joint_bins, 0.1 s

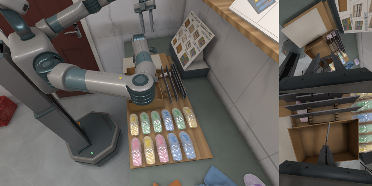R joints 92 59 -90 120 -88 91 -72, 517 -312 991, 0 0 -100, -73 -69 0, 3. L joints 106 -9 -86 35 -61 93 -96, 694 -164 1189, -14 -37 -92, 61 -77 21, 48. Torso joints 719. Base. Camera 138 -887 1631, 33 56 -76, 80 -59 -8

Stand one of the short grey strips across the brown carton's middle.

126 128 127 128 125 126 124 0 128 128 128 128 128 128 128 95 128 128 128 128
